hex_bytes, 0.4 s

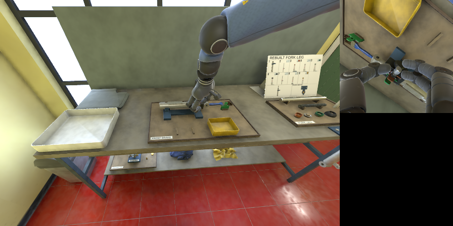R 162 372 518, 10 93 36, -80 29 -53, 24, tips 0 -24 159, 15 23 160, -15 23 160. Base. Camera 485, 0 64 77, 100 0 0

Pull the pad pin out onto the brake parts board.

7FC814841800800800D72800800800800800800800800800800800800
